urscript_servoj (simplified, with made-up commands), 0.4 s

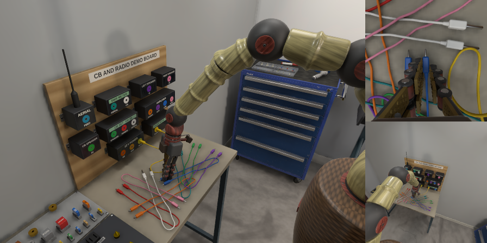R joints -13 42 30 71 18 32 -74, 691 201 23, 6 19 -98, 95 -31 0, 10. Torso joints 325. Camera 158 736 743, 55 -66 -52, -77 -64 1
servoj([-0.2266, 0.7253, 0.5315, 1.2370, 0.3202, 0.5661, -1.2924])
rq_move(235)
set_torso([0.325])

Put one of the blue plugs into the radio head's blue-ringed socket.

servoj([-0.2066, 0.6596, 0.5238, 1.2740, 0.3041, 0.6010, -1.2930])
rq_move(254)
